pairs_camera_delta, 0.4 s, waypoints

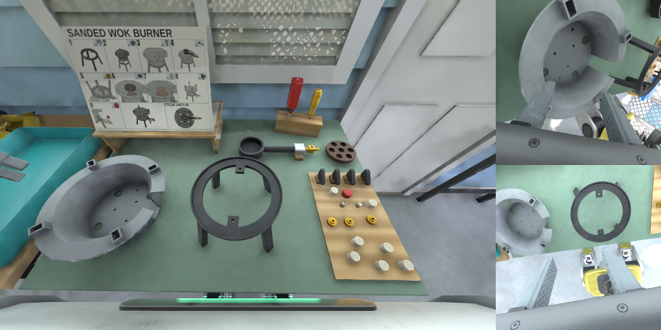R -84 -178 140, -6 63 77, 100 1 7, 58. L -506 12 361, 63 47 62, 78 -39 -49, 58. Base. Head 0 52. Camera 497, 0 -62 -79

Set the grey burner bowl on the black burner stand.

R: position x=-59 y=+76 z=+116 rotation rx=-5.7 ry=-16.5 rz=+4.4 grip=-1 | L: position x=-28 y=+67 z=+30 rotation rx=-13.4 ry=-1.3 rz=-2.9 | base forward=+0 left=+0 turn_left=+0.0 | head pan=+0.1 tilt=-0.1
